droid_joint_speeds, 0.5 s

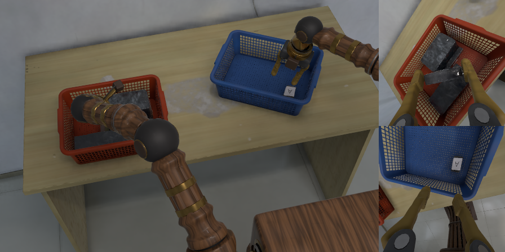R joints 118 11 59 55 126 74 72, 625 -96 176, 18 13 -97, -58 -78 -22, 51. L joints 134 13 -30 72 62 -52 72, 627 430 163, 58 -29 -76, -62 -76 -19, 81. Torso joints 225. Camera -302 338 1239, 60 -8 -80, -19 -98 -4

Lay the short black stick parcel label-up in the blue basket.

[0.01, 0.10, 0.11, 0.13, 0.13, -0.05, 0.08, 0.49, 0.16, 0.03, 0.16, 0.21, -0.05, -0.10, -0.71, 0.27, 0.000]
